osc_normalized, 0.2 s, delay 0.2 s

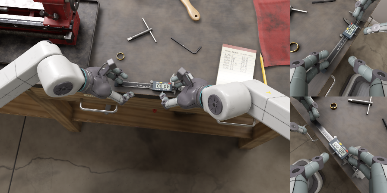R 547 -179 42, 35 50 -79, 79 -61 -3, 40, tips 0 -29 145, 12 28 147, -12 28 147. L 544 -48 38, 24 -59 -77, -85 -52 14, 40, tips 0 29 146, 12 -28 146, -12 -28 146. Camera 240 -136 903, 31 3 -95, 10 -100 0

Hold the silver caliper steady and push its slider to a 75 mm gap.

[-0.003, 0.003, -0.006, 0.000, 0.000, 0.000, 0.36, 0.000, 0.000, 0.000, 0.000, 0.000, 0.000, 0.000, 0.000, 0.000, 0.003, 0.002, -0.007, 0.000, 0.000, 0.000, 0.36, 0.000, 0.000, 0.000, 0.000, 0.000, 0.000, 0.000, 0.000, 0.000]
